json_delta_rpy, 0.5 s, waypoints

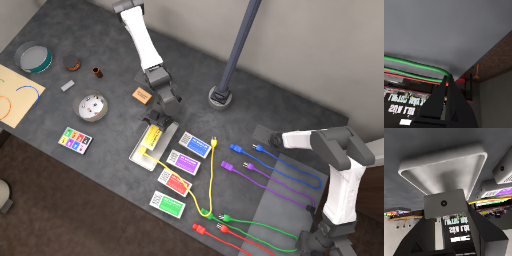R 255 -164 63, 69 -1 -72, 0 100 -1, 58. L 403 515 23, 60 0 -80, -2 100 -2, 6. Camera 431 87 962, -25 -13 -96, -46 89 0

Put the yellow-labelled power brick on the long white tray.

{"right": {"position": {"x": 11.6, "y": 2.9, "z": -28.4}, "rotation": {"roll": 1.2, "pitch": -2.0, "yaw": -1.1}, "grip": 0.64}, "left": {"position": {"x": -5.1, "y": 5.9, "z": 3.7}, "rotation": {"roll": 0.2, "pitch": -0.1, "yaw": -13.7}, "grip": 0.04}}
